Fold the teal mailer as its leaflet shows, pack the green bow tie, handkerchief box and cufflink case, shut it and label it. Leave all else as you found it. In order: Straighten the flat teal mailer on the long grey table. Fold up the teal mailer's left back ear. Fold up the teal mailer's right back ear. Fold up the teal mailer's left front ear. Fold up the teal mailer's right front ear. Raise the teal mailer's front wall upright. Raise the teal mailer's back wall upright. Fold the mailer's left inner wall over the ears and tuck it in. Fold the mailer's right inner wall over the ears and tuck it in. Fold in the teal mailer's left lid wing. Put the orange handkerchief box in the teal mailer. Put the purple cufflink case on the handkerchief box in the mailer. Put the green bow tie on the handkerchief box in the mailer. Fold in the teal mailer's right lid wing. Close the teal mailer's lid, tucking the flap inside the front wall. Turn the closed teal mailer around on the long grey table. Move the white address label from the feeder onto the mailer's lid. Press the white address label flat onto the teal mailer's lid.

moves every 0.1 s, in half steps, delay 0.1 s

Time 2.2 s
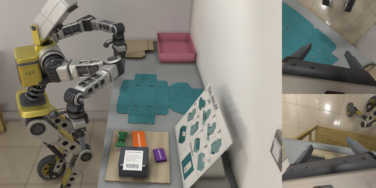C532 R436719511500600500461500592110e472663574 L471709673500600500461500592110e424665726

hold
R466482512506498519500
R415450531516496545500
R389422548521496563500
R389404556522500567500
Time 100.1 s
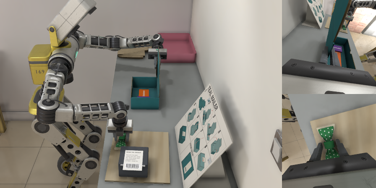C532 R480743541502597526600500494041e410678507 L527708658496542409400500505009e461700727

R500500500500500500497
hold
R500500500500500500497
hold
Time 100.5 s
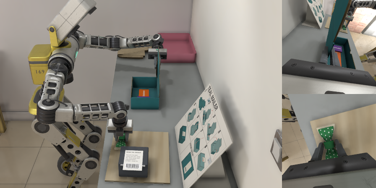C532 R480743541502596526600500494038e410678507 L527708658496542409400500505009e461700727

R500500500500500500497
hold
R500500500500500500497
hold
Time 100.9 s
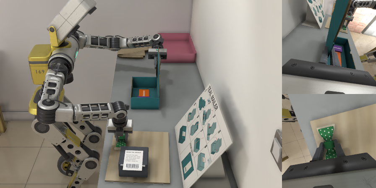C532 R480743541502596526600500494030e410678507 L527708658496542409400500505009e461700727

R500500500500500500497
hold
hold
R500500500500500500509
hold
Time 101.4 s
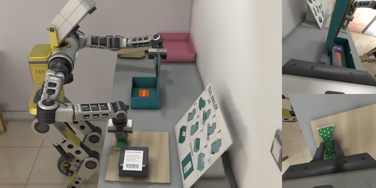C532 R480743541502596526600500494030e410678507 L527708658496542409400500505009e461700727

hold
hold
hold
R500496500
R500476500
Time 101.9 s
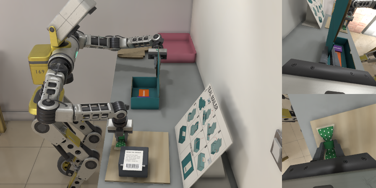C532 R480743541502596526600500494030e410678507 L527708658496542409400500505009e461700727

R500454500
R500442500
R500446500
R500466500
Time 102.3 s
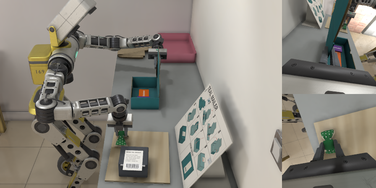C532 R480734541502597526600500493030e409677507 L527708658496542409400500505009e461700727

R500488500
hold
R500500500
R500496502
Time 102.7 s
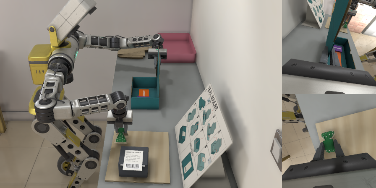C532 R479731541502597526600500493030e409677507 L527708658496542409400500505009e461700727

R503472505
R507450515
R517458543
R530480574
